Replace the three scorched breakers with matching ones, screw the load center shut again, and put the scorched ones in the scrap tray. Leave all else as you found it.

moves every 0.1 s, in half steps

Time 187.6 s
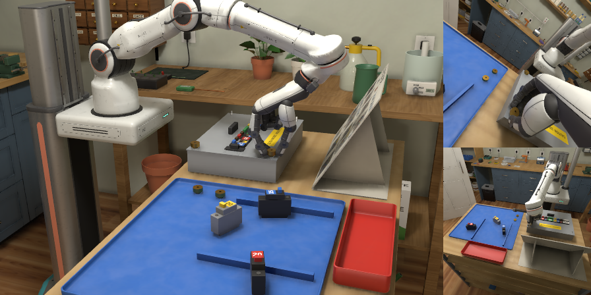C521 R532627572501600500404501528018t522547676i533586678m509585677r486557590l470556581e478540619

R496496501498400501500t500509498i499494499m500495499r500500496
R497498500498398501500t500511498r500501496l501501497
R497498500498398501500t500512497r500501496l500501497
R497498500497398500500r500501496l500501497
R497498500497398500500r499501496l500501497
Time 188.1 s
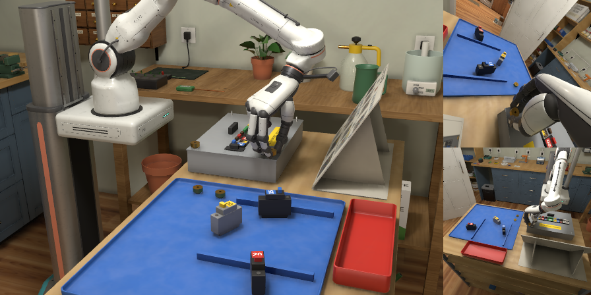C521 R532627572500600501416501446017t521546676i533584678m509584677r486558585l470557577e469519634

R497498500499398498500r499501497l500501497
R497500500499402498500
R497500500499402498500r500502498l500501498
R497500500499404498500
R497500500499410498500t501509498i500496499m500497499
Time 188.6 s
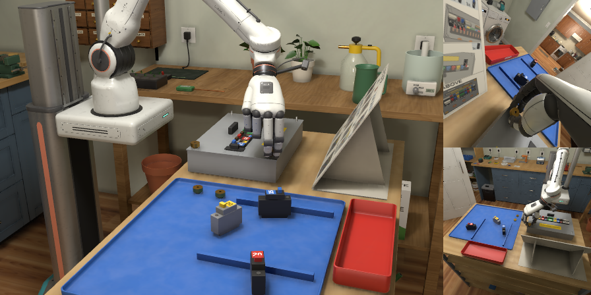C521 R532627572500600501495501400017t521547676i533584678m509584677r486559580l469559573e449503641

R497500500499444498500t500503500i500499500m500499500r500499500l500500501
R497500500500480497500t500499500i500501500m500501500r500499501
Rt500499500i499501500m500501500
R497500500500506497500t500498500i500502500m500502500
R497500500499540498500t500498500i500502500m500503500
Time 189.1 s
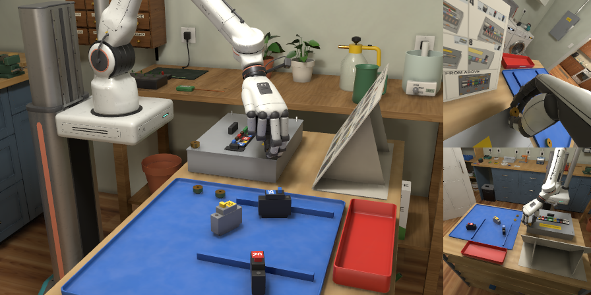C521 R532627572500600500528500404020t521545677i533586678m508586678r486559581l469559573e444500641

R499498498500574500500t500494500i500507500m500507500r500499502l501499501
R501498502498594501500t500492500i500510500m500509500r499500505l501498505
R500498500498600501500t500495500i500508500r500499505l500499505
R500500500500600503500i500503500l501498506
R500500500501600502500r500497505l500500504
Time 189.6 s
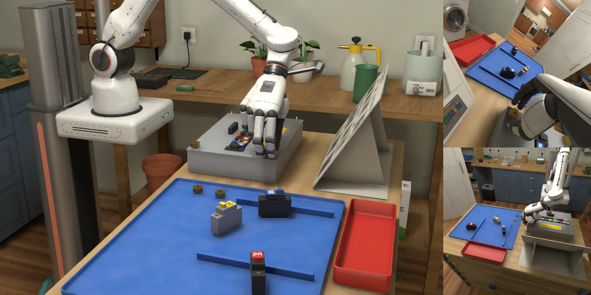C521 R532626571501600499448500414037t521537677i533596678m508595678r486558586l469557579e461511638

R498502501501600502500r500498505
R498500501501600502500l500500502
R498500501503598500500r500500503l501500502
R498502501503598500500r500501502
R499502498503600500500r500501502l501499502
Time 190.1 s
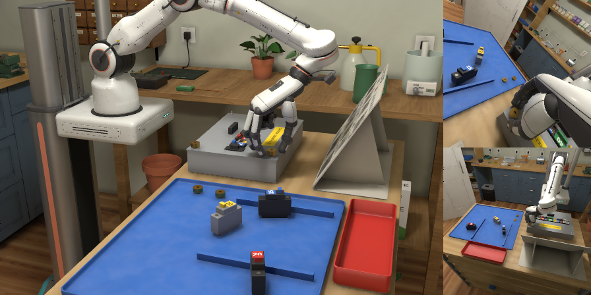C521 R532626572501600498400501491037t521538677i533596678m508596678r486556592l470557583e476531626

R499502498504598499500t500502500i500498500m500499500
R497500500504568499500t500508500i500492500m500493500r500501501
R497500500502532499500t500512500i500488500m500489500
R498500501502512499500t500501500i500499500m501500500
R498500501502506499500t501505499i500498499m500499499r500500499l500500499
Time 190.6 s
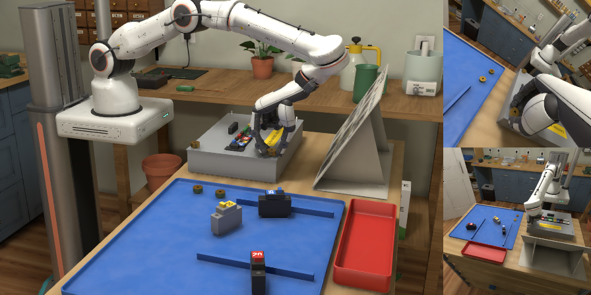C521 R532627572500600499409500542021t521545677i534587678m509588678r486557594l470556584e478543617

Rt501508497i499497498m500498498r500500496l500500496
Rt501514496i499492498m500493498l501501496
Rt501512497r500500496l501501496
Rr500500496l501501496
Rr500500496
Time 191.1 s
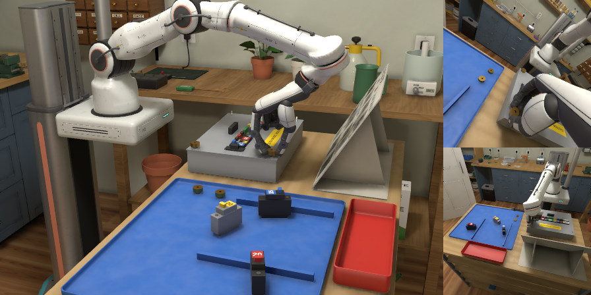C521 R532627572500600500410500543018t521547676i533586677m509586676r486557589l470557580e478543616

R496496501500494500500r500501496l500501497
R496494501500484500500r499501496l500501497
R496494501500454500500r499501496l500501497
R496494501500418500500
R496494501497400500500i500496499r500501497l500501497
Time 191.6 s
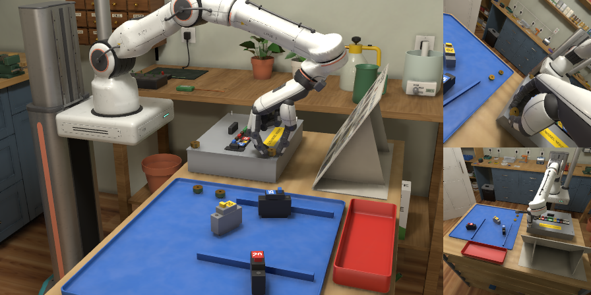C521 R532627572501600501401501510018t521547676i533586677m509586676r486558582l469558574e478536622

R496494501497394500500
R497494500497394500500
R497494500498396501500t502512497i499495499m500497499r499502499
R497496500498398501500
R497496500497398500500r499502499
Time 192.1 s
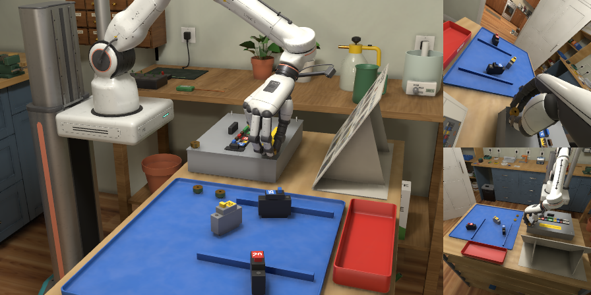C521 R532627572500600501437501422017t521547676i534585678m509586676r486560580l469559572e465514636

R497496500497402497500r500502499
R497496500499404498500
R497496500499406498500t503512497
R497498500499404498500
R497494500499420496500
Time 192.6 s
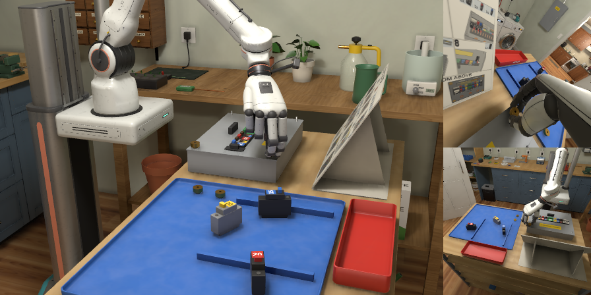C521 R532626572499600500522500403017t521547676i534585678m509586677r486561579l469559572e446501641

R497486500499456496500
R497478500
R500476500
R500480500502500499500t502507498i499496498m499497499
R500488500
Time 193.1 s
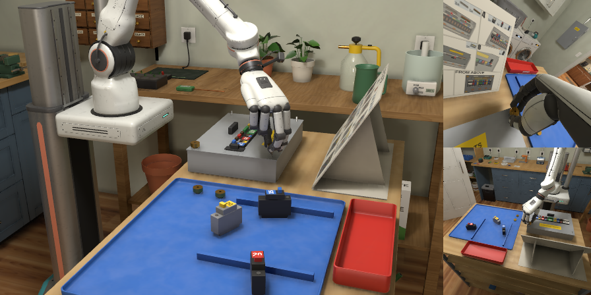C521 R532622572500600500541500409017t522548676i534586678m509586677r486561579l469559572e440498642

R497494500m500498499
Ri499495499
hold
R494494499500502500500
R485484494500504500500
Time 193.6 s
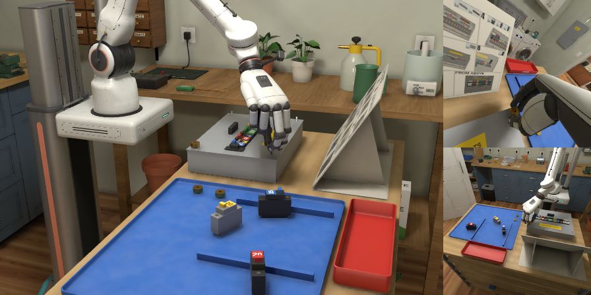C521 R532621572500600500541500409017t522548676i534587678m509586677r486561579l469559572e440498642

R468480487500510500500
R440486475500518500500
R418496467500522500500
R408498462500526500500
R405498462500528500500t501508498i499494498m500497499
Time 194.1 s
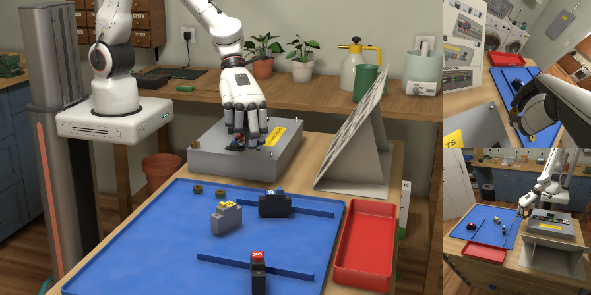C521 R516619564501600500525500403017t522548676i534587678m509586677r486561579l469559572e432496644

R404500460498528501500t501510497i499493498m500496499
R404500460498528501500t501508498i499494498m500497499
R407500460500528503500t502510497i499494498m500496499
R404498460500528503500i498493498
R404500460500528503500
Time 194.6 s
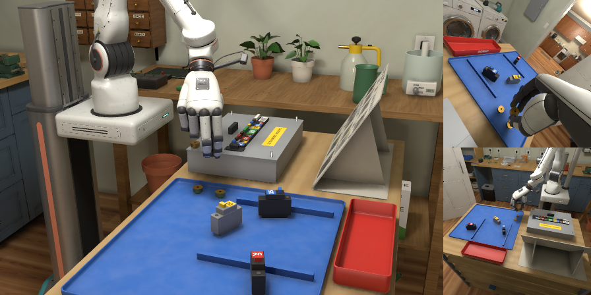C521 R490619553502600500499500400017t522548676i534586678m509586677r486561579l469559572e424494645

R408506462500528503500
R415520464500526503500i499493498
R432538471498522501500
R456560482497514503500
R481574493
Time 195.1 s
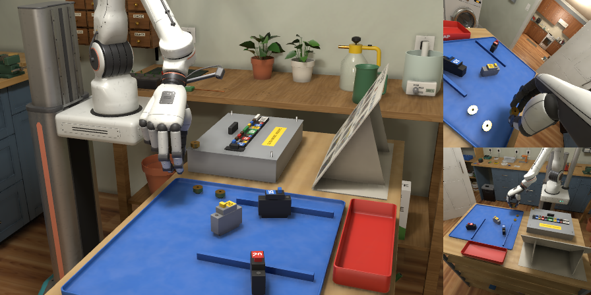C521 R471625545502600501479501402017t522548676i534586678m509586677r486561579l469559572e424495640

R496578498
R498570501
R500550503
R501534502t501506499i499496499m500498499
R501522502t500501500i500499500m500499500
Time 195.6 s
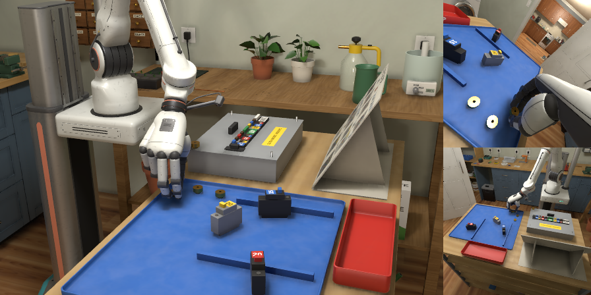C521 R469643544501600500478500403017t522548676i534587678m509586677r486561579l469559572e432499630

R501514502500500500500t500499500i500501500m500501500
Rt500499500i500502500m500502500
Rt500498500i500503500m500503500
Rt501497500i500503500m500503500
Rt501491500i500509500m500508500r500498503l501498503
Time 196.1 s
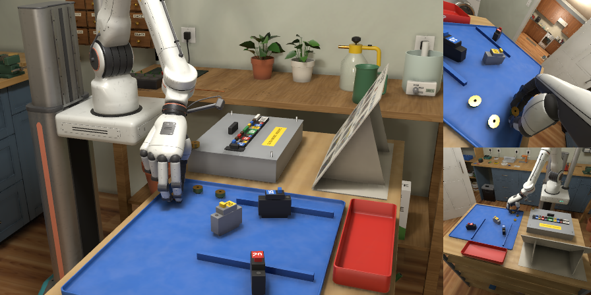C521 R469645544501600500478500403020t521547676i534588678m509588677r486561579l469559572e433500629

Rt500487500i500511500m500510500r500499505l500498505
Rt500486500i500511500m500507500r500495507l501496506
Rt499489501i500508501m500502501r500498508l501498507
R497496503t500493501r500500506l501500505
R497478503t500502500i500503500m500501500r500500507l501500506
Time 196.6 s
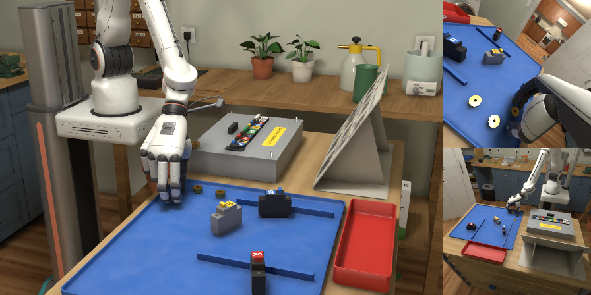C521 R469645544501600500478500403047t521531677i534601678m509597678r486557589l470555581e432500630

R498456501t501511499i499497499m500499499r500500502l501500501
R500430500t501516498i499493499m500496499r500500496l501501497
R500416500t500501500i500497500m500500501r500500501l500500501
R498412501t499498501i501501501m500500501
R501420507501510502500t499493502i501501501m500502501r500500503l500500503
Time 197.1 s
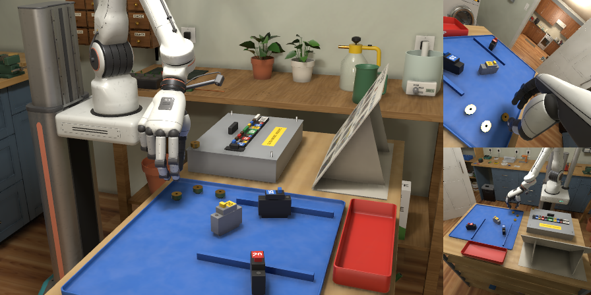C521 R469626544501600499478500403037t522539676i533598678m509596678r486557592l470555583e424495641

R505434522501532502500t500497501m500501500r500500502l500500501
R510452536503556500500t500498500r500500501
R511478548503576500500
R512496555501588502500
R513502557503592503500
